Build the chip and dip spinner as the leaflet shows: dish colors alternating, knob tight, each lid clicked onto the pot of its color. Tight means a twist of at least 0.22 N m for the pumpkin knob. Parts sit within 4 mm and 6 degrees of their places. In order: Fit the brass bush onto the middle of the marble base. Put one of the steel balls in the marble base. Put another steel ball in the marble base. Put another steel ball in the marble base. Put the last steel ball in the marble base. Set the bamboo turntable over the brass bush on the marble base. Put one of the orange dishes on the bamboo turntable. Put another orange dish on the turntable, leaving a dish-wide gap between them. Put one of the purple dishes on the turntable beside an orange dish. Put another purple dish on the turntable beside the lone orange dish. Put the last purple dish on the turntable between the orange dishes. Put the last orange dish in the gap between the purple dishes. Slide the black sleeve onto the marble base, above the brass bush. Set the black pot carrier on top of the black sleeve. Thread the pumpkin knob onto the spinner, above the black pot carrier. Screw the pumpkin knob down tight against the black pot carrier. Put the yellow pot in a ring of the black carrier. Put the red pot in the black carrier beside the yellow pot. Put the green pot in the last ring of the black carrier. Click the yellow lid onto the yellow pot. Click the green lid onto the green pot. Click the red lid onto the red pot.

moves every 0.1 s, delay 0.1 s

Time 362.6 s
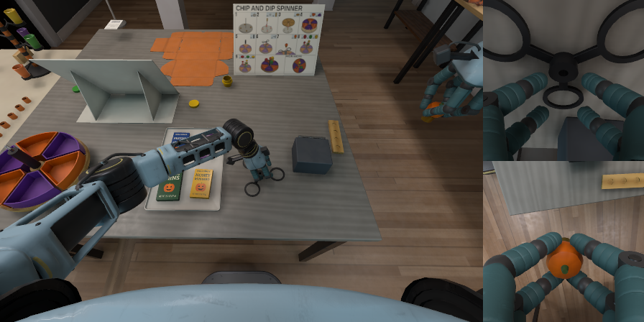C557 R606575332500600500516500599006t520491630i519514630m481509630r481493629e623541261 L521654341542591502495501600032t518525631i519476630m481476630r481524630e439588293 E500557

L499506499
L499506499
L499505499
hold
hold
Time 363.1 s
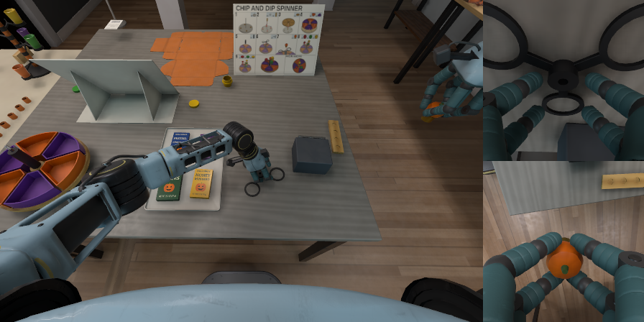C557 R606575332500600500516500599006t520491630i519514630m481509630r481493629e623541261 L521657341542591502495501600037t518527631i519474631m481473631r481526631e440588293 E500557

L499499499
Li500499500
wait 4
Lt500495500i500505500m500505500r500495500
hold
Lt500495500i500505500m500505500r500495500
Lt500495500i500505500m500505500r500495500
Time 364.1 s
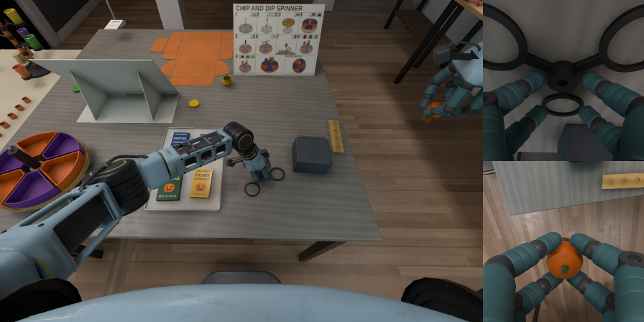C557 R606575332500600500516500599006t520491630i519514630m481509630r481493629e623541261 L521657341542591502495500600030t518523631i519476631m481477631r481523631e440588293 E500557

Lt500495500i500505500m500505500r500495500
Lt500495500i500505500m500505500r500495500
Lt500501500i500500499m500505500r500495500
Lt500501500m500505500r500495500
Li500500499m500505500r500495500
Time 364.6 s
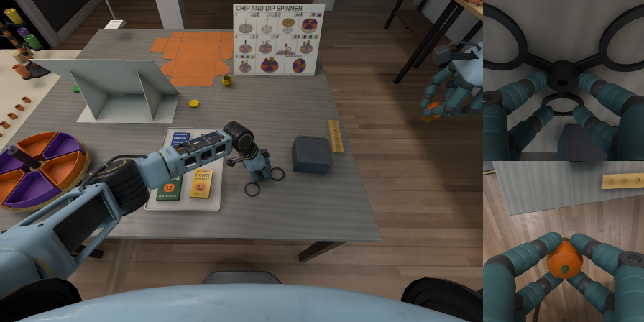C557 R606575332500600500516500599006t520491630i519514630m481509630r481493629e623541261 L521657341542591502495500600026t518520631i519478631m481483631r481516631e440588293 E500557

Lm500505500r500495500
Li500499500m500505500r500495500
Lm500505500r500495500
Lm500505500r500495500
Lm500505500r500495500
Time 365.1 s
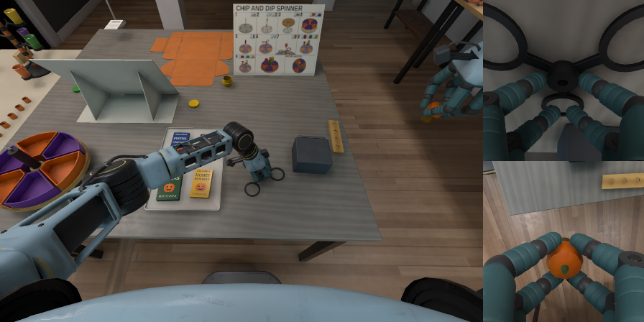C557 R606575332500600500516500599006t520491630i519514630m481509630r481493629e623541261 L521657341542591502495500600027t518521631i519477631m481490631r481510631e440588293 E500557

Lm500505500r500495500
Lt500491497i500512497m500511495r500489495
Lt500483493i500524491m500521487r500479487
Lt500478490i500531485m500528480r500472480
Lt500483493i500526489m500523485r500477485
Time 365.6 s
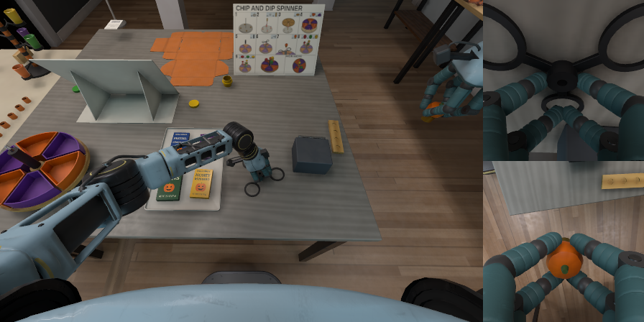C557 R606575332500600500516500599006t520491630i519514630m481509630r481493629e623541261 L521657341542591502495501600022t518518630i519480630m481495630r481505630e440588293 E500557

Lt500487496i500522492m500519489r500481489
Lt500492498i500514496m500512494r500488494
hold
L499497499r500488494
L499487499
L499475499
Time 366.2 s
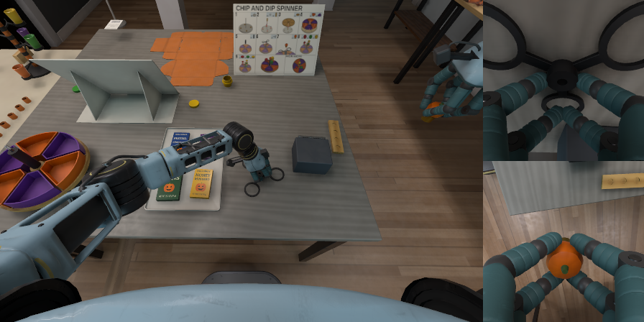C557 R606575332500600500516500599006t520491630i519514630m481509630r481493629e623541261 L521657341542591502495501600022t518518630i519479631m481494630r481505630e440588293 E500557

L499462499
L499451499500496500500
L499441498500486500500t500489496i500518493m500516491r500485491
L499433498500475500500t500487495i500521491m500519489r500482489
L499428497500466500500t500485494i500524489m500521487r500479487
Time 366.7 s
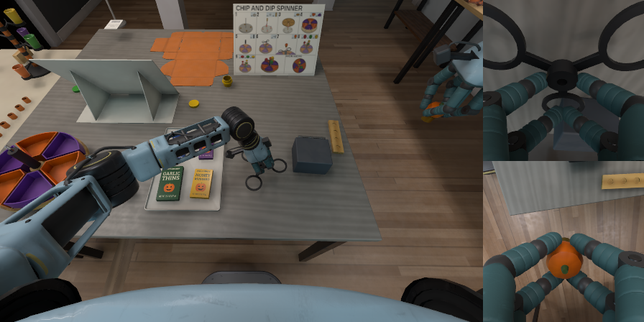C557 R606575332500600500516500599006t520491630i519514630m481509630r481493629e623541260 L521640341542591505487500599022t518518630i519480631m481494630r481505630e435585295 E500557

L500426498500462500500t500483493i500527488m500524485r500477485
L500428497500462500500t500481492i500529486m500526483r500474483
L500434498500464500500i500530485m500527482r500473482
L500445498500469500500t500481492
L500457499500476499500
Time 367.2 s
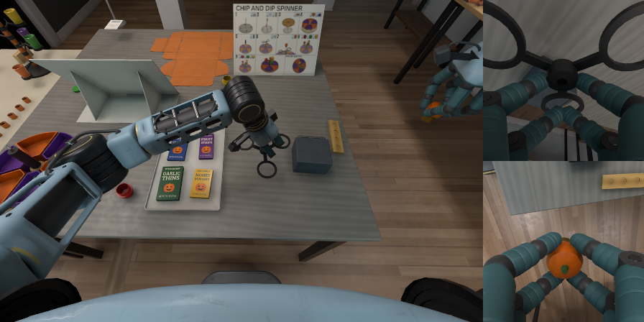C557 R606575332500600500516500599006t520491630i519514630m481509630r481493629e623541261 L521613341534591524442500582020t518517630i519480630m481495630r481505630e432577298 E500557

L500473499
L499486499500493500500
hold
L499498498500499500500
hold
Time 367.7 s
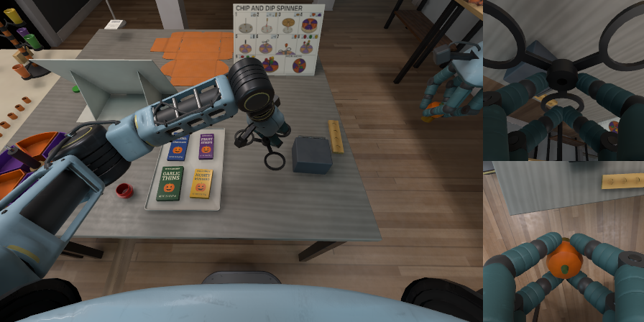C557 R606575332500600500516500599006t520491630i519514630m481509630r481493629e623541261 L521604341530591530429500571020t518517630i519480630m481495630r481505630e434574300 E500557

hold
hold
B502502503
B506509512
L498499500 B512518525
B517528539
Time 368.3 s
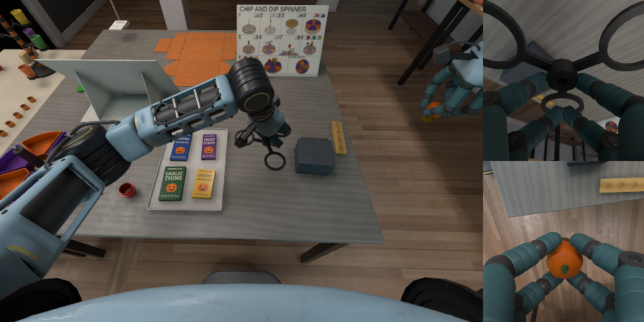C557 R605575333499600500516500599006t520491630i519514630m481509630r481493629e622542260 L520604341529591530429500570020t518517630i519480630m481495630r481505630e434574301 E500557

B522537551
B527545560
B531551568
B533556575
B533559580
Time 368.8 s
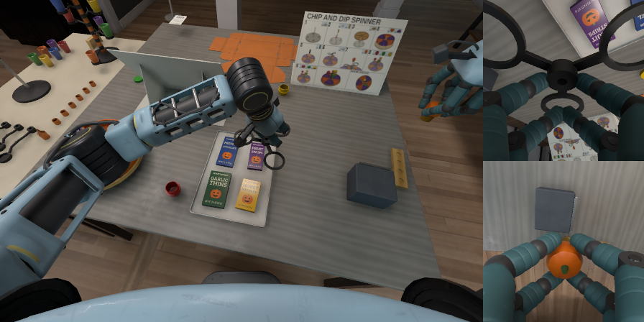C557 R605575332500600500516500599006t520491630i519514630m481509630r481493629e626541256 L520604341530591530429500570020t518517630i519480630m481495630r481505630e438574300 E500557

B534560581
B534560581
B534559579
B532555574
B529549567
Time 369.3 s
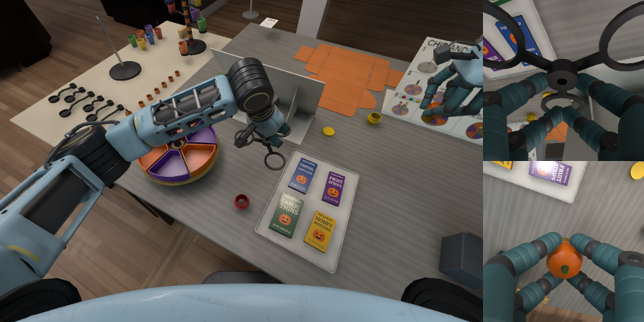C557 R606575332500600500516500599006t520491630i519514630m481509630r481493629e627541254 L521604341530591530429500570020t518517630i519480630m481495630r481505630e439574299 E500557

B525542558
B521535548
B516526535
B511517523
hold
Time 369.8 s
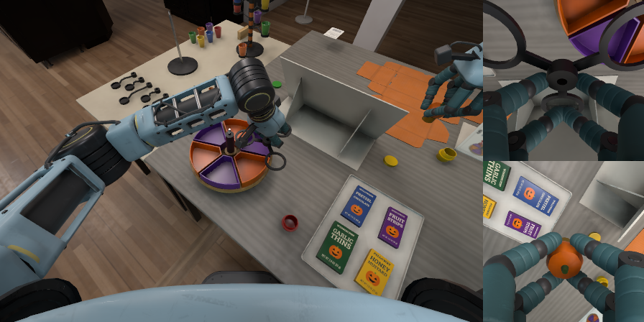C557 R606575332500600500516500599006t520491630i519514630m481509630r481493629e626541258 L522604340530591530429501571020t518517630i519480630m481495630r481505630e437574299 E500557

hold
hold
hold
hold
hold
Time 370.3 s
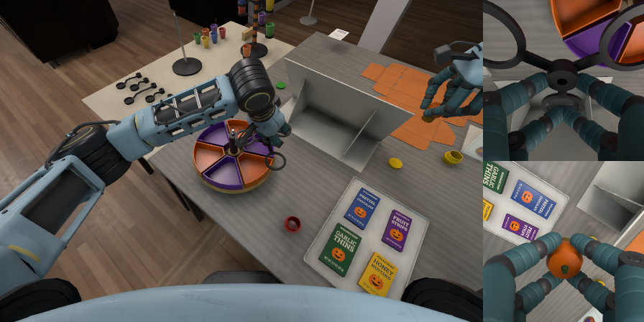C557 R606575332500600500516500599006t520491630i519514630m481509630r481493629e622542261 L521604341530591530429500571020t518517630i519480630m481495630r481505630e434574301 E500557

hold
hold
hold
hold
hold
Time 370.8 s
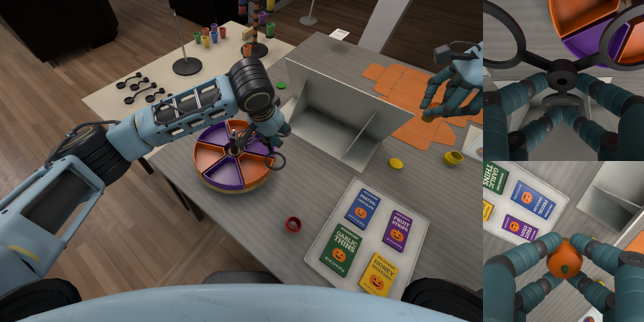C557 R606575332500600500516500599006t520491630i519514630m481509630r481493629e623541261 L521604341530591530429500570020t518517630i519480630m481495630r481505630e434574300 E500557

hold
L487499507
L476498516
L460498528
L450498536499501499500
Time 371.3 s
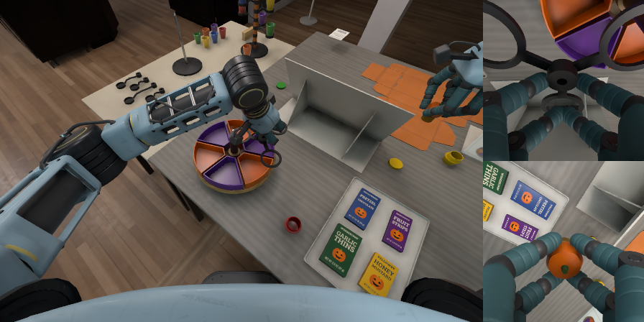C557 R606575332500600500516500599006t520491630i519514630m481509630r481493629e623541261 L517604344530591530429500571020t518517630i519480630m481495630r481505630e432574300 E500557

L445499540
L446502538i500531484
L460511528
L476518516
L490517506
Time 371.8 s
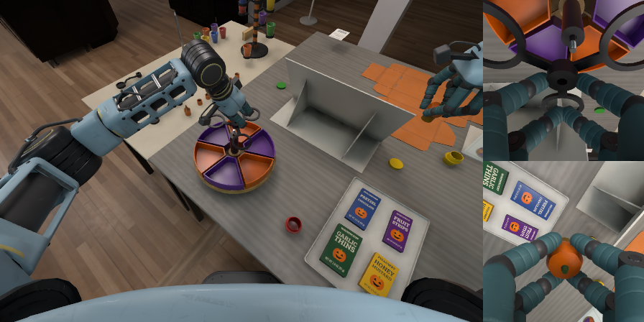C557 R606575332500600500516500599006t520491630i519514630m481509630r481493629e623541260 L499606358531591528430502571020t518517630i519480630m481495630r481505630e422572298 E500557

L496511501
hold
hold
hold
hold
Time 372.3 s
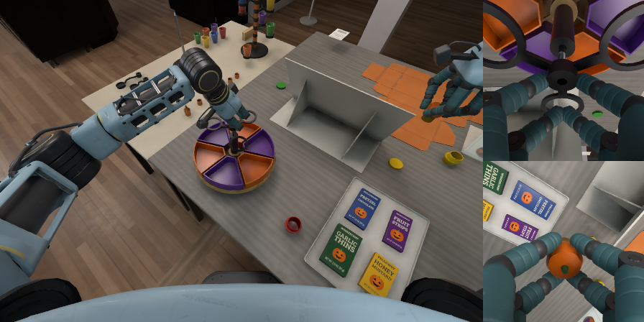C557 R606575332500600500516500599006t520491630i519514630m481509630r481493629e623542260 L497610359531591529430501571020t518517630i519480630m481495630r481505630e421574297 E500557

L499500498
L499502498
L499504498
L499505499
L499505499
L499505499
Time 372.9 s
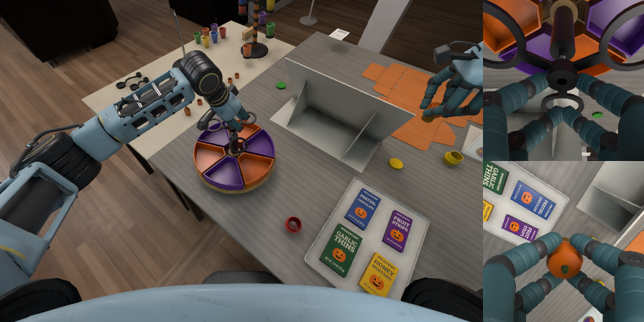C557 R606575332500600500516500599006t520491630i519514630m481509630r481493629e623541260 L497611359531591529430501571020t518517630i519480630m481495630r481505630e420575297 E500557

L499504498
L499504498
L499504499
L499505499
L499506499
